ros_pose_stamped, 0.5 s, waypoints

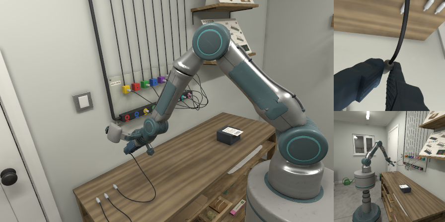R 668 228 219, 74 15 -65, 3 97 25, 9. Base. Camera -81 679 716, 67 -66 -35, -72 -69 -9
pose: {position: {x: 0.6682, y: 0.2277, z: 0.2191}, orientation: {x: 0.065, y: 0.906, z: 0.110, w: 0.403}}
gripper: {position: 0.0089}
base: {forward: 0.0000, left: 0.0000, turn_left: 0.000}

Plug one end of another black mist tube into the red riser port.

pose: {position: {x: 0.6232, y: 0.2109, z: 0.3370}, orientation: {x: 0.026, y: 0.897, z: 0.126, w: 0.423}}
gripper: {position: 0.0000}
base: {forward: 0.0002, left: 0.0000, turn_left: 0.000}
